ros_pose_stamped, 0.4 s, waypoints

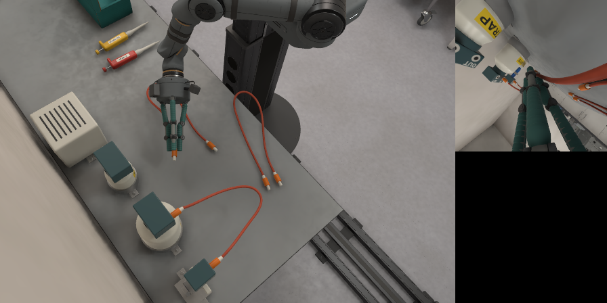R 109 -540 81, 75 -55 -35, -29 20 -93, 18. Base. Camera 533 -759 1064, -29 31 -91, 63 77 6
pose: {position: {x: 0.1085, y: -0.5399, z: 0.0813}, orientation: {x: -0.374, y: 0.733, z: -0.508, w: 0.254}}
gripper: {position: 0.0183}
base: {forward: 0.0000, left: 0.0000, turn_left: 0.000}

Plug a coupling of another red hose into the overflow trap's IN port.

pose: {position: {x: 0.0778, y: -0.5535, z: 0.1124}, orientation: {x: -0.202, y: 0.809, z: -0.537, w: 0.130}}
gripper: {position: 0.0000}
